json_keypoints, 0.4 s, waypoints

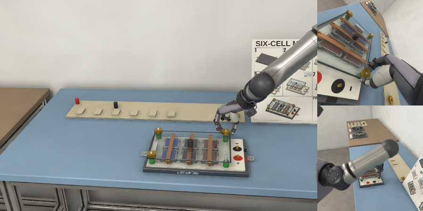R 509 -137 59, 3 1 -100, 95 32 3, 23, tips 13 20 105, 20 55 106, 5 55 106, -8 34 55. Base. Camera -166 706 694, 68 -57 -45, -66 -75 -5
{"arm": {"points": [505.2, -138.6, 178.7, 488.7, -143.8, 58.0, 528.9, -130.0, 59.4], "thumb": [12.8, 20.0, 104.6], "index": [20.1, 55.1, 105.8], "middle": [5.5, 55.2, 106.0], "ring": [-8.2, 34.0, 55.2]}, "base": [0.0, 0.0, 0.000]}

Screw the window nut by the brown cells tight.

{"arm": {"points": [504.9, -137.1, 178.4, 496.7, -134.7, 58.1, 520.5, -139.6, 58.8], "thumb": [14.8, 40.0, 98.6], "index": [18.2, 44.4, 102.4], "middle": [4.4, 45.3, 101.5], "ring": [-8.2, 34.0, 51.8]}, "base": [0.2, 0.1, 0.000]}
